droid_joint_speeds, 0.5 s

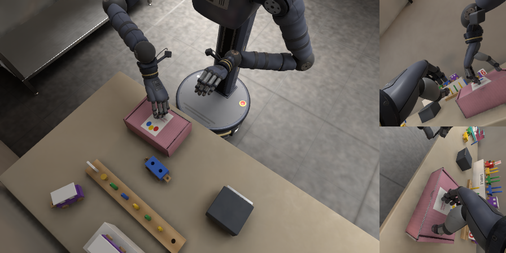R joints 66 21 -77 95 57 -62 -14, 543 34 90, 29 -16 -94, 18 98 -11, 69, tips 15 4 124, 21 88 125, 4 89 125, -12 90 122, -27 91 108. L joints -20 32 -39 134 -87 -50 88, 410 148 147, 89 2 -45, -45 -1 -89, 15, tips 15 -31 125, 21 -61 125, 4 -62 125, -12 -62 121, -28 -64 109. Torso joints 652. Base. Camera 863 446 898, -37 -27 -89, -61 79 1

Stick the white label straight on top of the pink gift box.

[0.04, 0.01, 0.03, 0.03, 0.03, -0.05, 0.01, 0.26, 0.000, 0.000, 0.000, 0.000, 0.002, 0.002, 0.000, 0.000, 0.000, 0.000, 0.000, 0.000, 0.000, 0.000, 0.000, -0.01, 0.00, 0.00, 0.00, -0.01, 0.00, 0.00, 0.76, 0.000, 0.012, 0.000, 0.000, -0.015, 0.002, 0.000, -0.014, 0.000, 0.000, -0.014, 0.000, -0.001, -0.014, 0.000, 0.000, 0.000, 0.000, 0.000]
